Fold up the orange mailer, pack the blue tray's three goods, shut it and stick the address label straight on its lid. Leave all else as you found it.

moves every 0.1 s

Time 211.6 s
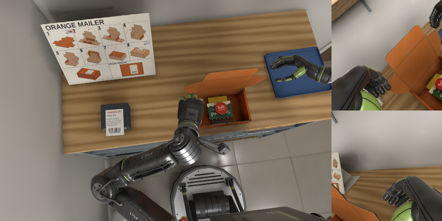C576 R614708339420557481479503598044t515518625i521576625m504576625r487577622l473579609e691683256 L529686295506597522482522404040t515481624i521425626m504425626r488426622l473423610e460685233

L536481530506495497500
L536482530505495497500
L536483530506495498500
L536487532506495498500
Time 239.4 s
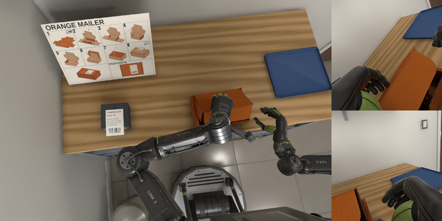C576 R603727300448563557555474580031t515524625i521570626m504569625r488570622l473572610e688711247 L558717302503600508467509406056t515489624i521417625m504418626r487418622l473415609e477688251

R513497503493486491500
R514497502493486491500 Li501503500
R514495499493485491500
R514494496493485491500
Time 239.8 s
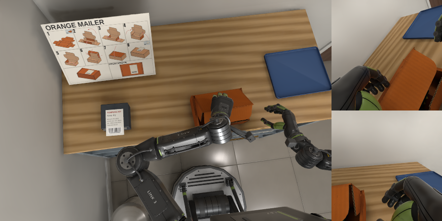C576 R609726301447576537532477592031t515524625i521570626m504569625r488570622l473572610e699697241 L558717302503600508467509406056t515489624i521418625m504418626r487418622l473415609e477688251

R513494498493485491500 Li500503500
R512494502492486491500
R511493505492486491500
R510492506493485491500 L500500499500499500500
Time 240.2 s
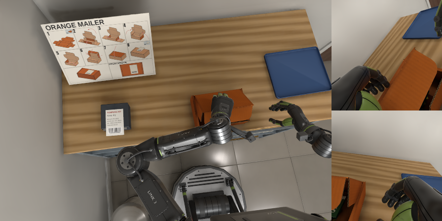C576 R615724301453586516508486599031t515524625i521570626m504569625r488570622l473572610e705686236 L558717302503600508467509406056t515489624i521418625m504418626r487418622l473415609e477688251

R509491507493485491500 L505500499500493500500
R508491507493486491500 L511500499500487500500
R508492507493485491500 L515499499500485500500
R508492506493486491500 L516499499500484500500i500501500
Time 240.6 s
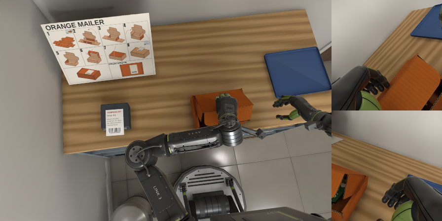C576 R619721305463593497485497599031t515524625i521570626m504569625r488570622l473572610e705682238 L563717302501600509485509401055t515489624i521419625m504418626r487418622l473415609e484688255

R504494503496491495500 L516499499500484500500
L513499499500485500500
L508499498500491500500
Li500500501
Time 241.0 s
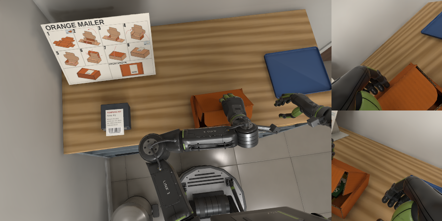C576 R620720305466594493480500598031t515524625i521570626m504569625r488570622l473572610e704681239 L568717302499600509503509400056t515489624i521418625m504418626r487418622l473415609e494688261

hold
Li500501500
hold
hold
L498501501498497500500t500498500m500501500r500506500l500506500
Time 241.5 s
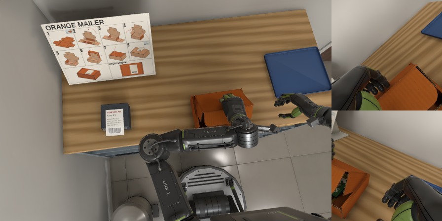C576 R620720305466594493480500598031t515524625i521570626m504569625r488570622l473572610e704681239 L568717302499600509503509400056t515489624i521418626m504418626r487418622l473415609e495688261

L497503502497495500500t500493500i500503500m500502500
L498505501504496500500t500492500e500501500
L498507499512498500500t500492499i500504499m500503499e497503498
L498511498514500501500i500505499m500504499r500502500l500502500
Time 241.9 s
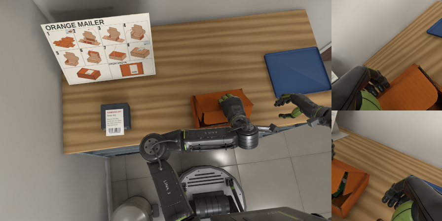C576 R620720305466594493480500598031t515524625i521570626m504569625r488570622l473572610e704681239 L567719303499599515508515401049t515484624i521420625m504420625r487423622l473421609e495689261

L499514496513500501500t501495500i500505500m500504500r500503500l500503500
L499515494512500500500t501496500m500503500
L499515493512500500500t501496500
L500514493509500501500
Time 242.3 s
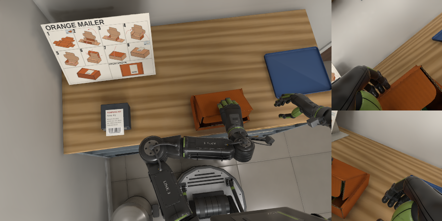C576 R620720305466594493480500598031t515524625i521570626m504569625r488570622l473572610e704681239 L567725302498594534508534406044t515482624i521423625m504423625r487426622l473424609e494694259

L500514493505500501500t500496499
L500513494503500500500
L500511494502500500500
L499510495500500500500t500497500
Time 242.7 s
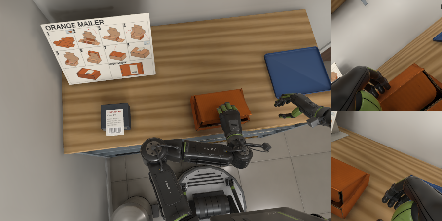C576 R620720305466594493480500598031t515524625i521570626m504569625r488570622l473572610e704681240 L568729300497592540507540409042t515481624i521424625m504423625r487426622l473424609e494698258

L499509496498500500500
L499506497497500500500
L499503497t500498500
L499501492t500499500m500501500e500497501
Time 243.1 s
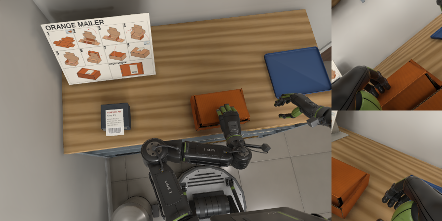C576 R620720305466594493480500598031t515524625i521570626m504569625r488570622l473572610e704681240 L568732299497592538507538408043t515481624i521424625m504423625r487426622l473424609e494699257

L499501487t500501500i500499500m500499500r500499500l500499500e500500500
L499503487499500500500t500504500i500497500m500498500r500497500l500497500e500503499
L500506490498500500500t500502500i500501500m500501500r500499500l500499500
L500508492t500503500i500499500m500500499r500498500l500498500
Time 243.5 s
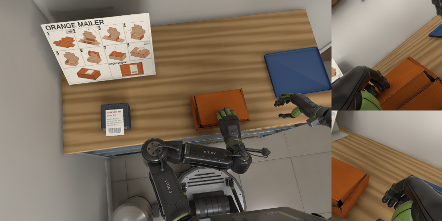C576 R620720305466594493480500598031t515524625i521570626m504569625r488570622l473572610e704681239 L568733295497593537507537407048t515483624i521420625m504419625r487424622l473422609e494700257

L500509494501500500500t500506500i500496500m500497500r500492500l500493500
L500509496502500500500t500506500i500495500m500496500l500492500
L499510497502501500500i500496500m500496501
L499510498502500500500t500502500
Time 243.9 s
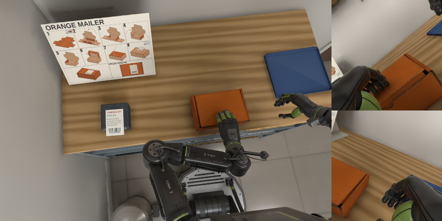C576 R620720305466594493480500598031t515524625i521570626m504569625r488570622l473572610e704681239 L568737293497592539507539408058t515488624i521416625m504415625r487417622l473414609e495702256

L499509499502500500500m500498500
L499506500i500501500m500499500l499500500
hold
hold
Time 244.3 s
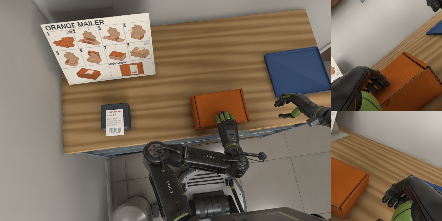C576 R620720305466594493480500598031t515524625i521570626m504569625r488570622l473572610e704681239 L568740293497591541507541409060t515489624i521416625m504414625r487416622l472414609e495704256

Li500501500m500500501
R499498499t500502500i500499500m500499500r500499500l500499500 L499496499t500494500i500506500m500505501r500506500l500506500
R498493500 L498478500t500489500i500512500m500512500r500511500l500511500e500489505
R495489501e497496506 L495458500t500495500m500512500r500505500e497480507
R490491503 L482456497501500499500t500497500m500506500r500505500e485477501
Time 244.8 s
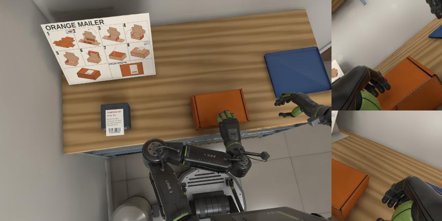C576 R619718306466594493480500598028t515525625i521569626m504568625r488569622l473571610e703680241 L568731293497591540507540409042t515482624i521426626m504424625r487425622l472424609e494700257

R487495505 L467465495t500497500m500504500e469480491
R485498505501499499500 L455479494501499500500e457484481
R485499505502496499500 L449490495502499500500i500503500e450489470
R485500506504491498500 L449495499502500500500t500501500i500501500e450488463
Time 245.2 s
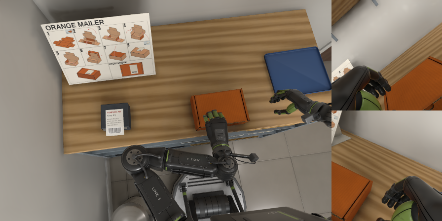C576 R613717308467594493477499597028t515526625i521569626m504568625r488569622l473571610e700681246 L550721291497591542508542410036t515479624i521428625m504428625r487427622l472425609e476692249

R486500506506487497500 L450496504502500501500t500499500i500499500e452487458
R486499506507485497500 L449496507e455486452
R486499506508484497500 L448496507501500500500t500499500i500499500e459485447
R486500506508484497500 L456497503e469487453
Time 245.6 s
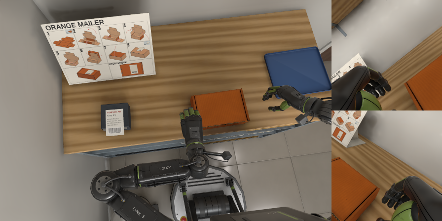C576 R607718312473596496456491589028t515526625i521569626m504568625r488569622l473571610e696682251 L527720293496590544507544410036t515479624i521428625m504428625r487427622l472425609e457686228

R485500505507484498500 L465497499502500500500e480489462
R486500506507484498500 L470497497
R487500506508484497500 L471497497
R487500506508484497500 L472497495501499500500
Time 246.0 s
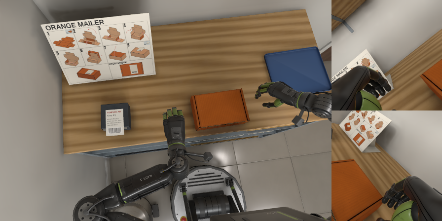C576 R601718315477597500435484574028t515526625i521569626m504568625r488569622l473571610e692683256 L513719293496589545507545411036t515479624i521428625m504428625r487427622l472425609e449682211

R486500505508485497500 L473497492
R486500505508485497500 L473498491501500500500
R487500505507484498500 L472498490501500500500
R487500506507484498500 L466497484
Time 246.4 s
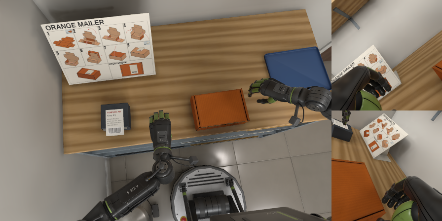C576 R595719317480598506418480554028t515526625i521569626m504568625r488569622l473571610e687685260 L500718289496588547508547412036t515479624i521428625m504428625r487427622l472425609e446678195

R487500506508484497500 L459496479501500500500
R487500505508484497500 L454496482502500500500
R487500505507484497500 L451496488502499500500
R487501506507484497500e484501512 L449495492502499500500
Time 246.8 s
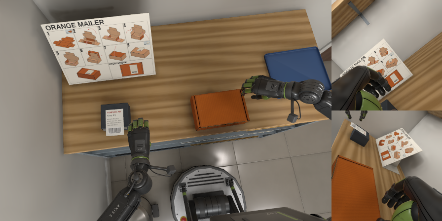C576 R589719320482598512407480530028t515526625i521569626m504568625r488569622l473571610e680686265 L480717281495587548508549413036t515479624i521428625m504428625r487427622l472425609e447671172

R487501507508484497500e485499511 L449495494
R487501506508484497500 L449496494501500500500
R488500505507484497500 L449496493502500500500
R488499505507485498500 L449495493
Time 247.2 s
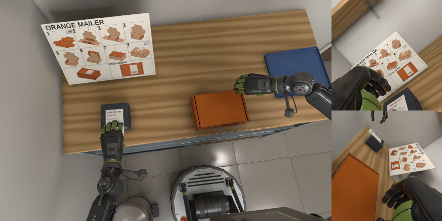C576 R583720324483597518402482504028t515526625i521569626m504568625r488569622l473571610e673687270 L457715279495586550508551414036t515479624i521428625m504428625r487427622l472425609e451665161

R489500505507486498500 L450495493502500500500
R494500503505491498500 L450495494
L453496494502499501500
L472497496
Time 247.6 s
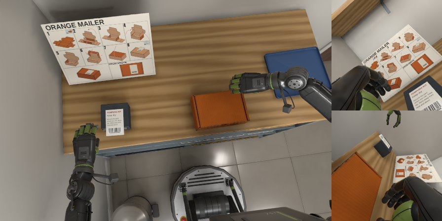C576 R579720325483596523402485489028t515526625i521569626m504568625r488569622l473571610e668687273 L435714276495585552508553415036t515479624i521428625m504428625r487427622l472425609e452658161

L492497498
L501498499500500500500
hold
hold
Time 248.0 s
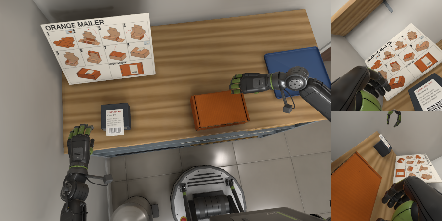C576 R579720325483596523402485489028t515526625i521569626m504568625r488569622l473571610e668687273 L432714275495585553509553416036t515479624i521428625m504428625r487427622l472425609e452658162

hold
hold
L502498499
R502499500 L503498499
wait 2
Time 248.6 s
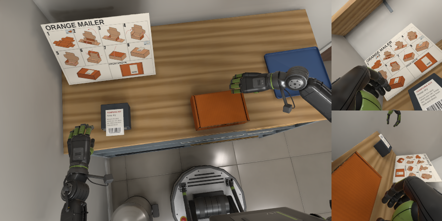C576 R579720326482596523402485489028t515526625i521569626m504568625r488569622l473571610e668687273 L433713275495585553509553416036t515479624i521428625m504428625r487427622l472425609e452658162

hold
B499496500
B496484500
B493469500
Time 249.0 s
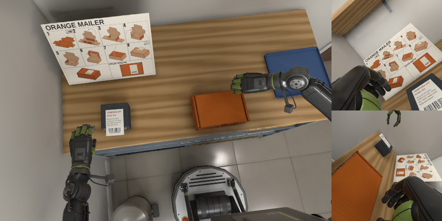C576 R582721325483596523402485489028t515526625i521569626m504568625r488569622l473571610e671688272 L435715275495585553509553416036t515479624i521428625m504428625r487427622l472425609e455658161

B491461500
B492462500
B494473500
B497489501
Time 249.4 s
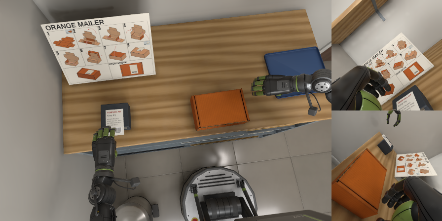C576 R602720324481596523402483489028t515526625i521569626m504568625r488569622l473571610e687688271 L455712273494585553508553416036t515479624i521428625m504428625r487427622l472425609e471658160

hold
hold
hold
hold
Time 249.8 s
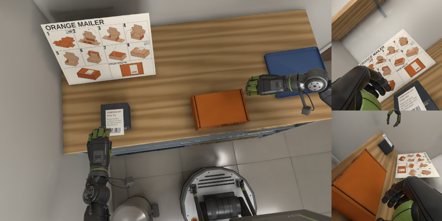C576 R596720324483596523402485489028t515526625i521569626m504568625r488569622l473571610e686687271 L449714273495585553509553416036t515479624i521428625m504428625r487427622l472425609e470658160

hold
hold
hold
hold
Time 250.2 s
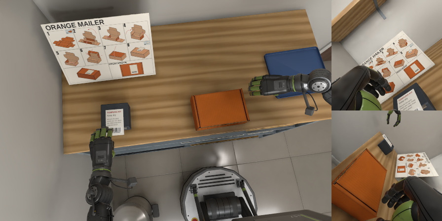C576 R598720324482596523402485489028t515526625i521569626m504568625r488569622l473571610e686688271 L451713273495585553509553416036t515479624i521428625m504428625r487427622l472425609e471658159

R499499499
L501499498501500500500
L502503497504500501500
L502508496506500501500
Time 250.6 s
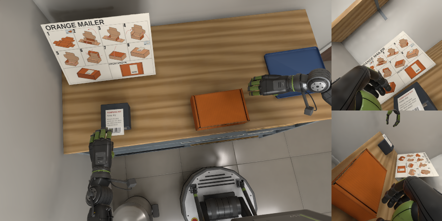C576 R598720324482596523402485489028t515526625i521569626m504568625r488569622l473571610e686687271 L451715273494583556508556418036t515479624i521428625m504428625r487427622l472425609e471661158

L502510497507500501500
L501511497508500501500
L501512497509500501500e503533493
L502515497510500500500e505533492
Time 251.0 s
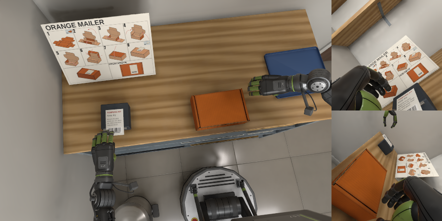C576 R598720324483596523402485489028t515526625i521569626m504568625r488569622l473571610e686687271 L451721272493575566508566425036t515479624i521428625m504428625r487427622l472425609e472676153

L502517496510500501500e506534494
L502519496512500501500e506532497
L502523495514500501500e507534500
L502523495515501501500e500517508
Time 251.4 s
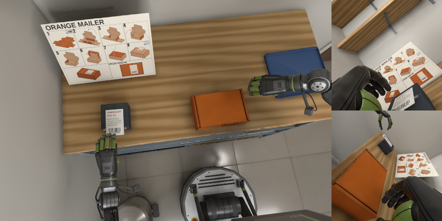C576 R598720324482596523402485489028t515526625i521569626m504568625r488569622l473571610e686688271 L452730271492561579506580440036t515479624i521428625m504428625r487427622l472425609e475691152

L502514496510502501500e486479522
L501509499505501501500e478458537
L502512504504499500500e481465543
L502514505503498500500e488483538
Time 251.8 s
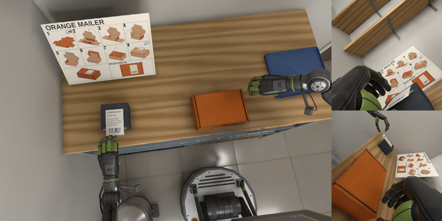C576 R598721324482596523402485489028t515526625i521569626m504568625r488569622l473571610e686687271 L451736272492553585505585448036t515479624i521428625m504428625r487427622l472425609e467680165

L502511503503499500500
L501507505503500500500
L500502515
L500500522t500499500i500501500r500504500l500504500
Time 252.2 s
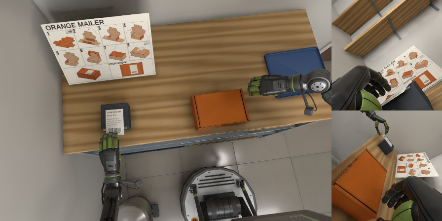C576 R598720323483596523402485489028t515526625i521569626m504568625r488569622l473571610e687687271 L451738277491550586505587450036t515479624i521428625m504428625r487427622l472425609e465678177

L501499518t500494499i500504499m500502499
L501498510t500499500i500501500m500501500
Lt500494499i500503500m500502500
Lt500500501i500499500m500499500
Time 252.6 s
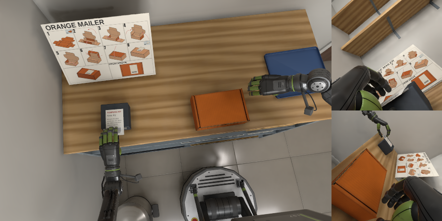C576 R598721324482596523402485489028t515526625i521569626m504568625r488569622l473571610e687687271 L451738281491550586505587450029t515474624i521431625m504430625r487431622l472429609e464677183

Lt500494499i500503499m500502499r500503500l500504500
Lt500497500i500504500m500505500r500504500
Li500503500m500504500
Li500503501m500504501
